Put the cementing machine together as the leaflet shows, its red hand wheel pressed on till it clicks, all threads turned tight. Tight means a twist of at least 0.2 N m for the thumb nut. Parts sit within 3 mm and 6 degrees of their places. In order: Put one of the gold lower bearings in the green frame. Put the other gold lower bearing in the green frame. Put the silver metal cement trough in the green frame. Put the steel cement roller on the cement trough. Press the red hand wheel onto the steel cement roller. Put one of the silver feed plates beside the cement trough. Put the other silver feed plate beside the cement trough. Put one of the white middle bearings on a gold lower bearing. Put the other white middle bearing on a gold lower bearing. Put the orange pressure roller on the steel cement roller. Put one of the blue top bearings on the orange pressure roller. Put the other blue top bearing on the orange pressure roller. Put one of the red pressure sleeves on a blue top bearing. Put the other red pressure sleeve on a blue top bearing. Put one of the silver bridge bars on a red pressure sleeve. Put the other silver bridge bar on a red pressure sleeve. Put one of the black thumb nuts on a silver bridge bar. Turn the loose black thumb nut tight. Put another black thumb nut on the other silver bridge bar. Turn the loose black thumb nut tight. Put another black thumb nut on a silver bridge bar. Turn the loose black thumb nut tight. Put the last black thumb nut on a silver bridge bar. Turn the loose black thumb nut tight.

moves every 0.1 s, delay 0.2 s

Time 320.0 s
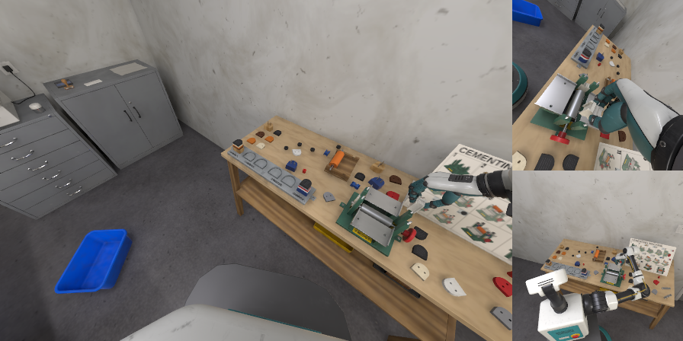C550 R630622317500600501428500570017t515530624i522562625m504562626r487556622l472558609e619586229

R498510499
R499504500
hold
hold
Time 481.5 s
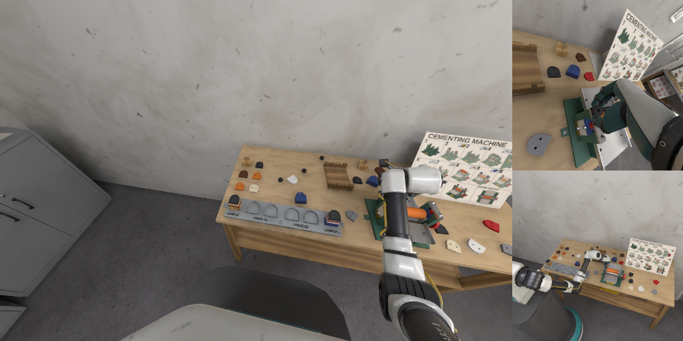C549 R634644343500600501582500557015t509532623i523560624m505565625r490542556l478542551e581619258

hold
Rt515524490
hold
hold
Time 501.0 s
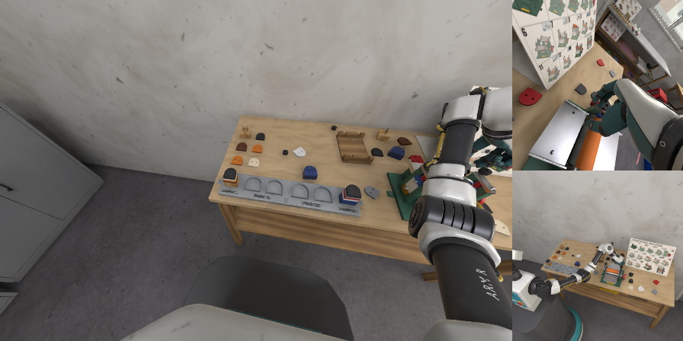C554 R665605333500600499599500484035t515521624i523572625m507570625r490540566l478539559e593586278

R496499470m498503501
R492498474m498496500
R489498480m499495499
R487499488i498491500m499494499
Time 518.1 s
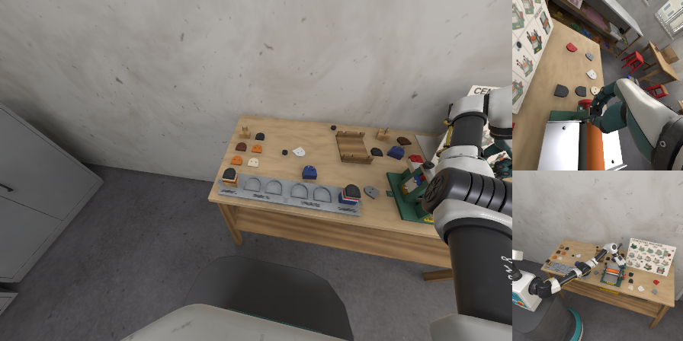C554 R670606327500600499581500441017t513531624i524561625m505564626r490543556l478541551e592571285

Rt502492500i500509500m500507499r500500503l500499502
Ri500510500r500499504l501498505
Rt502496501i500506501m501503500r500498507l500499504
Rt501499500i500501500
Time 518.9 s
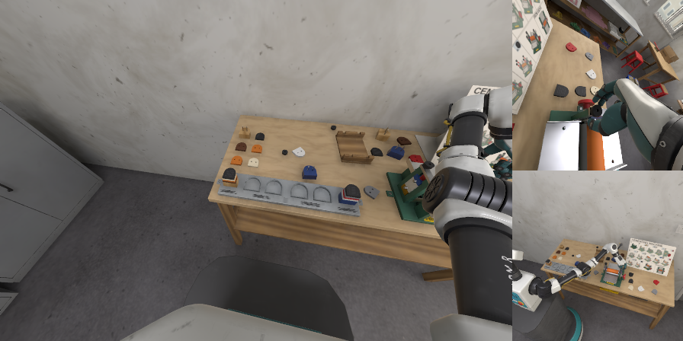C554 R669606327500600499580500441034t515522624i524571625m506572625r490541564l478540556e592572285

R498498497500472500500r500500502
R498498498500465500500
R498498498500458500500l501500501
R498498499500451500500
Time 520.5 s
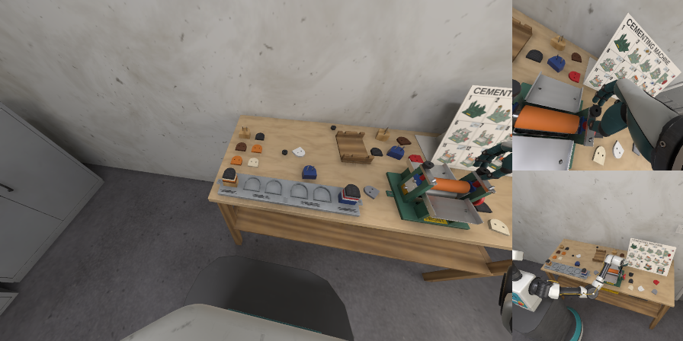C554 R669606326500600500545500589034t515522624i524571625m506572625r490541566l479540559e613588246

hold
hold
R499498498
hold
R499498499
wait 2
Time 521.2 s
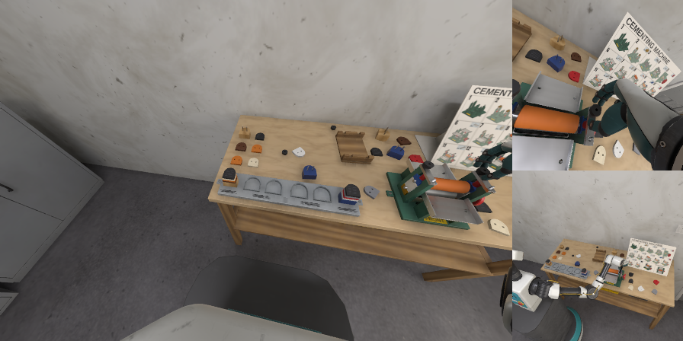C554 R669606326500600500545500589034t515522624i524571625m506572625r490541566l479540559e613587245

R498498500
R497498500
R497498500500499501500
hold
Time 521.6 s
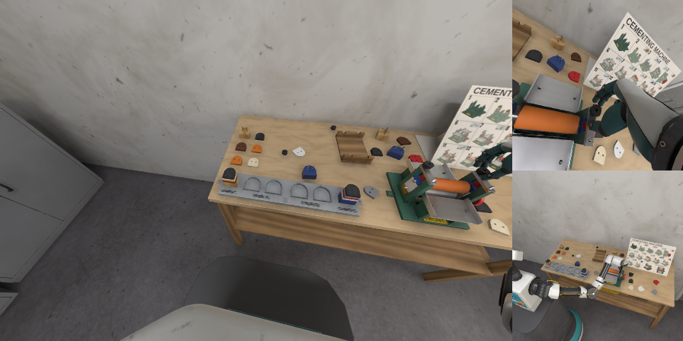C554 R669606326500600500545500589034t515522624i524571625m506572625r490541566l479540559e613588246

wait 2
R498497499
Rt500504500i500496500m500495500
R498498499t500503500i500497500m500497500
R499499499t501509498i499496499m500495498r500500498l500500499
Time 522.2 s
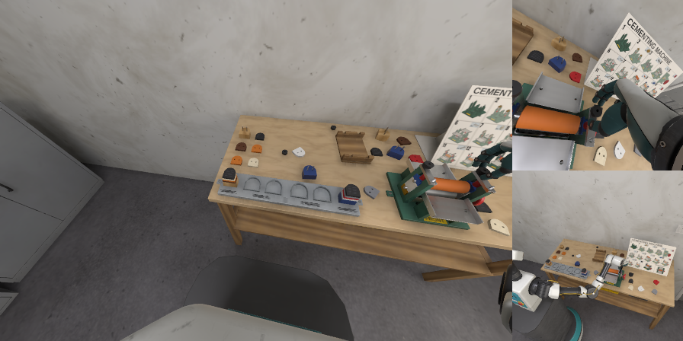C554 R669606326499600500544501590033t515523624i524571625m506571625r490541566l479540559e613587246

Rt500503500i500495500m500495500r500499500l500499500
R499499499500502499500
R498498499500513499500t500500502m500501501
R498498499500526500500t500502501i500496500
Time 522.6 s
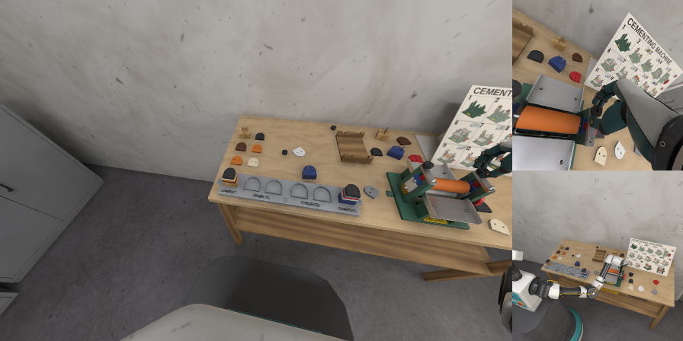C554 R669606326500600500545500589022t515528624i524565625m507566625r490540566l479539559e613588246

R498498500500535500500t500504500
R499498500500537500500t500505499i499498500m500496499
R499498500500537500500t501514495i499494498m499491497r500501498l500501498
R500498499500538500500t502523491i498490496m499487495r500500497l501500497
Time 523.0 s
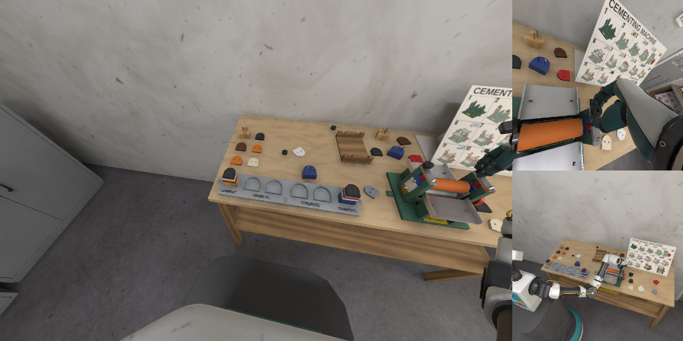C554 R669606327499600500576500565020t515530625i524562626m507567625r490540566l479539559e608592251

R500498499499538499500t503522492i498489496l501501497
R500497498499538499500t504518494i498492497m500490496r500500497l501501497
R500497498499538499500t506521493m500488496r500500497
R500497497499538499500t509523491i499492497m499486494l500500498
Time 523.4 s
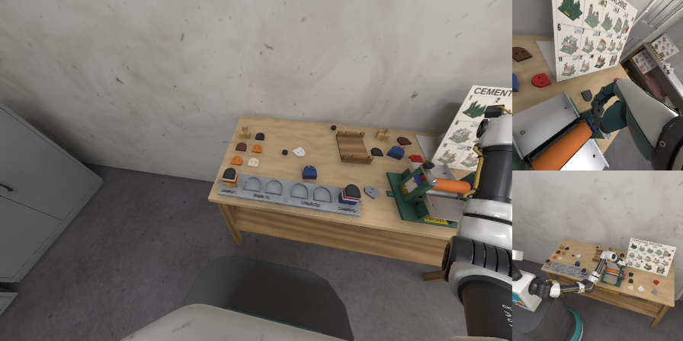C554 R669606327499600501598501521016t510532623i523559624m507566625r490540563l479540556e601593263

R500497496499538500500t511523491m498485494r500500497l500500498
R500497496499537500500t513523492l500500498
R498497499500490500500t514523492i498494498r500500497l500501498
hold
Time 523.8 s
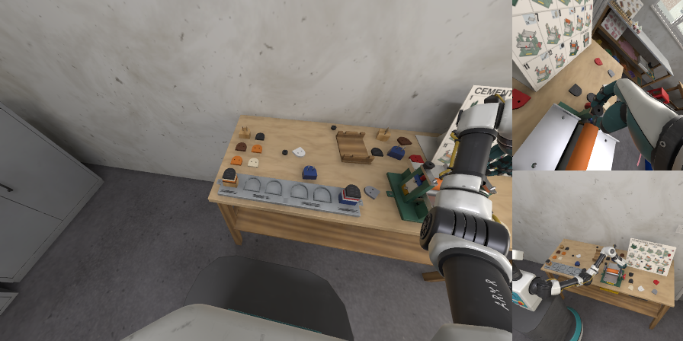C554 R669606327499600501596501472014t508533623i525558624m506567625r491540559l479540553e595585276

R498497497501478499500t516523491m499484493r499501498l500501499
Rt513523491i497492497m500485494l500501499
hold
Rt507514496i498494498m500491497
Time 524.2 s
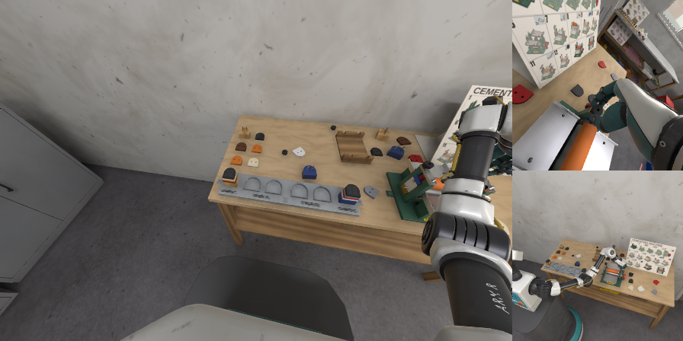C554 R669606327499600501600501493015t512533623i525560625m505566625r490541557l479541552e596590271

Rt501502500i500499500m500498500
Rt500498500i500502500m500501500r500499500l500499501
Rt501496500i500504500m500503500
R499498499t502491500i500510500m500508499r500500502
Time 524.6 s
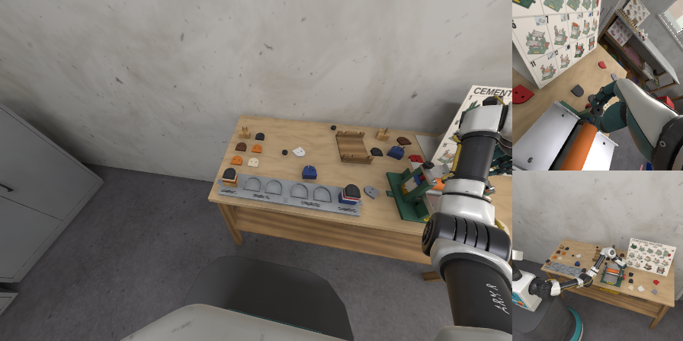C554 R669606327499600501600501493018t511531624i525560625m505567626r490541557l478541551e597590271

Rt503489500i500512500m500510499r500500502l501499504
Rt502493500i499509500m501505499r500501505l501499503
Rm501499500r500499504
R499495499t501500501i499500501r500499503l500500502
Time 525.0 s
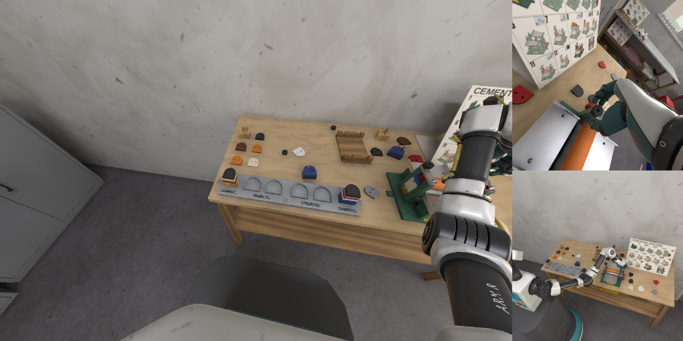C554 R669606327499600501600501493038t514521624i525572625m505576625r490540560l479540555e597590271

R499487499r500499503
R498480501500499500500l500500502
R495477504500497500500l500500502
R492482509500493500500r500501501
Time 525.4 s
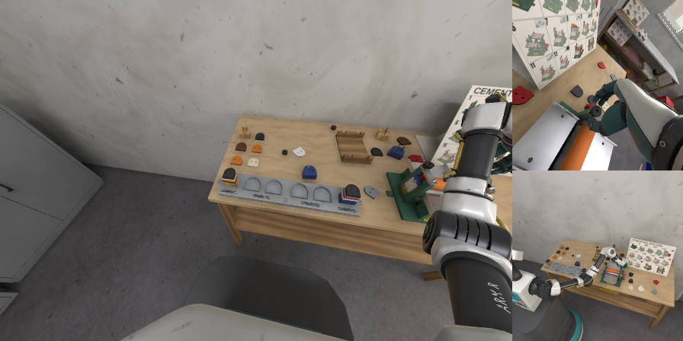C554 R669603327499600501600501493037t514521625i524572626m506573625r490539564l478540557e597588272

R489493515500487499500r500501501l500500502
R487504520500483499500r500501501
R486511522500481500500
R485513523500481500500r500500501l501499501
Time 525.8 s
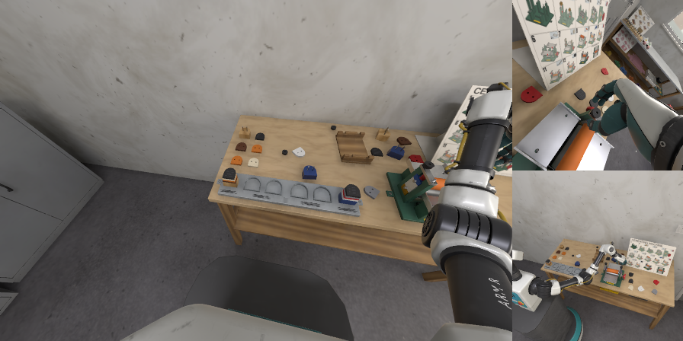C554 R666600333500600501600500508036t515521625i524572626m506573625r490540565l478540559e595587274

R485513523500481500500
R485513523500481500500
R485513523500481500500
R487511520500483499500
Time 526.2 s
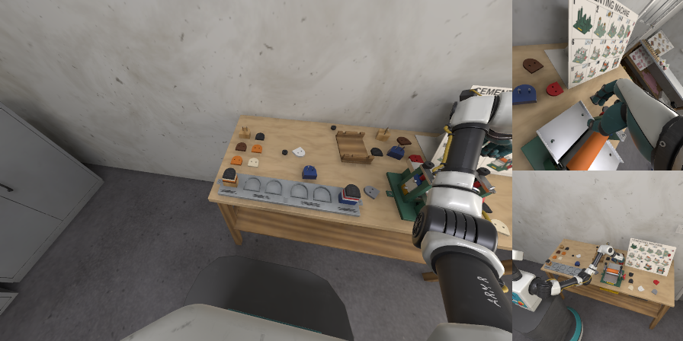C554 R661606342500600500595501532036t515521625i524572626m506573625r490540566l479539560e593590275

R492506512501490499500
R496500504501496500500
hold
hold
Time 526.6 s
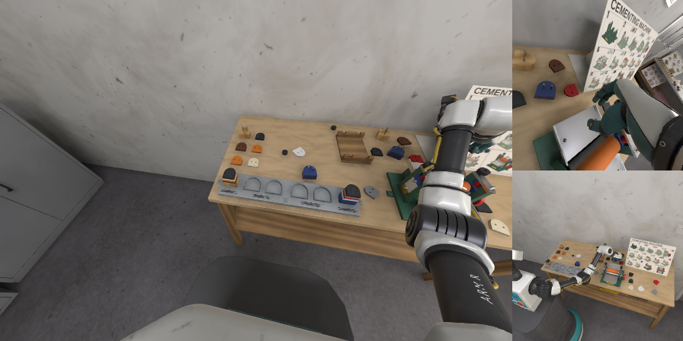C554 R658609348500600500588500547036t515521625i524572626m506573625r490540566l479539560e591591276

hold
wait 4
B502501503
R498498500 B509505515
R498498501 B519512532
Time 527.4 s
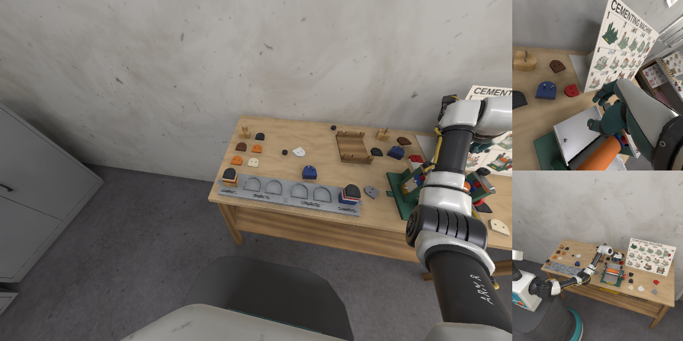C553 R658609348500600500588500547036t515521625i524572626m506573625r490540566l479539560e591591276

B528518548
B534522559
B536524563
B534522559
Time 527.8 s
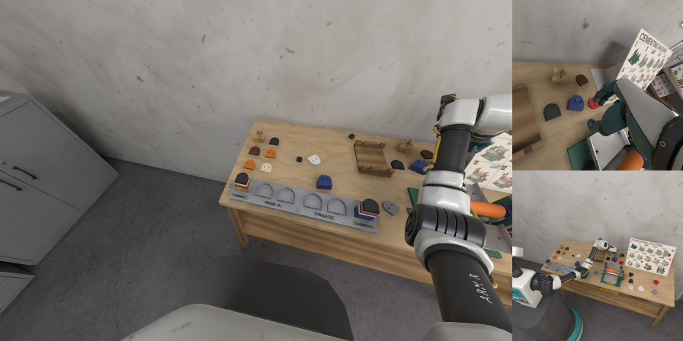C553 R657609349499600500588500547036t515521625i524572626m506573625r490540566l479539560e590590277

B527517547
B518511531
hold
hold
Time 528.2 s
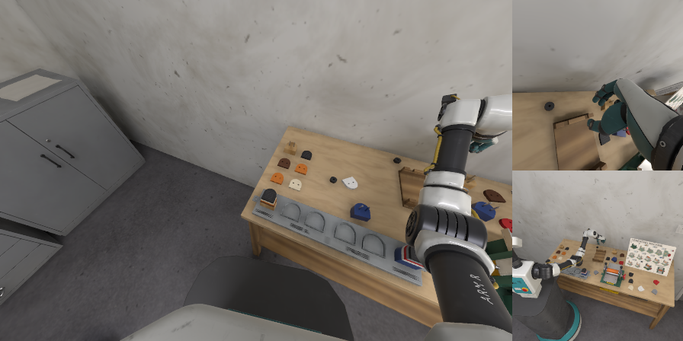C554 R658609347500600500588500547036t515521625i524572626m506573625r490540566l479539560e592590274

hold
hold
hold
hold
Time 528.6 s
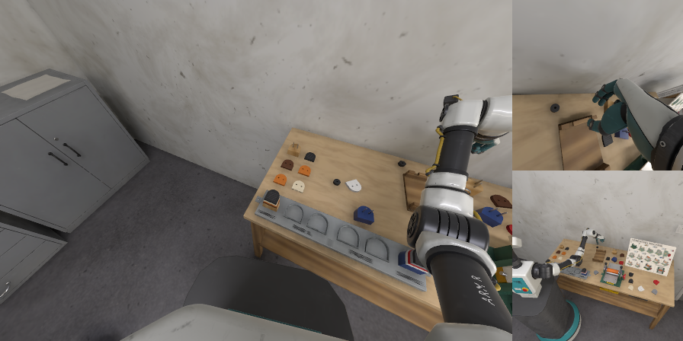C553 R658609348500600500589500547036t515521625i524572626m506573625r490540566l479539560e591590277

hold
hold
hold
hold
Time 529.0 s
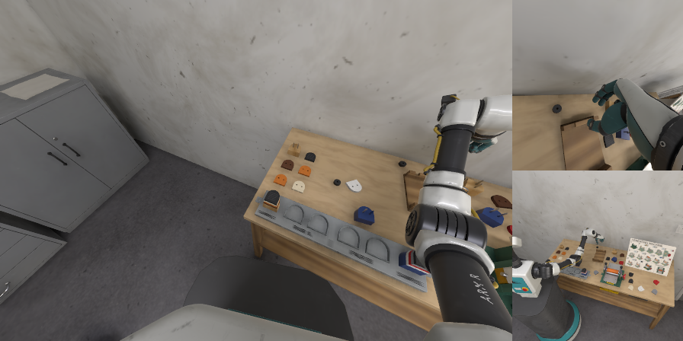C554 R658609348500600500588500547036t515521625i524572626m506573625r490540566l479539560e591590276

hold
R494508507500493500500t500498499i500502499m500501500
R489518515500487500500
R486526519500483500500t500498500i500502500
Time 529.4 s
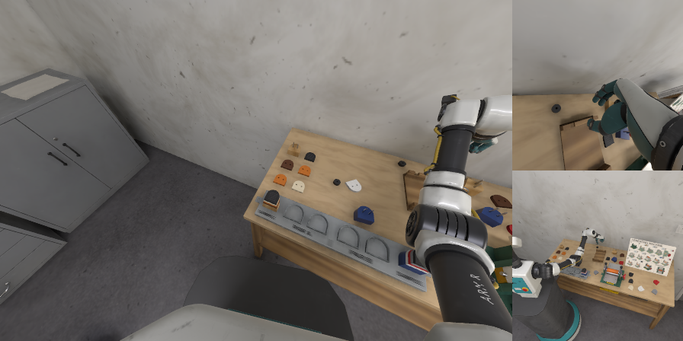C554 R657610349500600500587500549037t515521625i524572626m506573625r490540566l479539560e591591276

R486526519500483499500m500501500
R487523517500484499500
R489520515500486500500
R492514511501489500500
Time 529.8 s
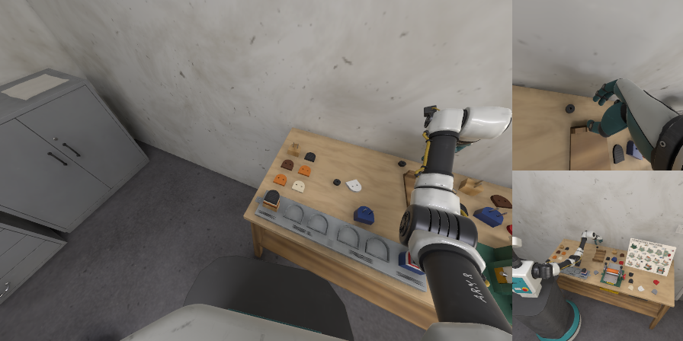C554 R652620356500600499574500567041t514519625i524574626m506574625r490540566l479539560e588592277

R493510508501492500500
R495505504
R497501502
hold
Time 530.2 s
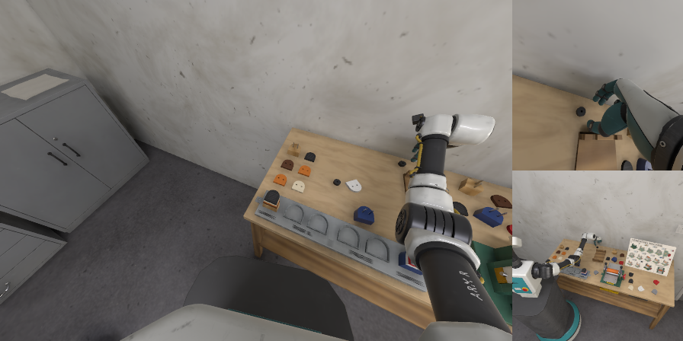C554 R650626360500600500566500575041t514519625i524574626m506574625r490540566l479539560e587592278

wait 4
R499498498
hold
hold
hold
R498512502500499499500
R498526504
